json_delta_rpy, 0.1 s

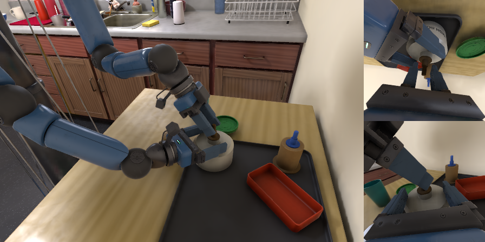R 646 91 91, 55 83 -10, 84 -55 0, 90. L 644 96 126, 59 3 -81, -6 100 0, 33. Base. Camera 820 -355 512, -41 69 -60, 88 47 -6

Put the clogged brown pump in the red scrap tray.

{"left": {"position": {"x": 1.6, "y": -0.2, "z": -2.9}}}
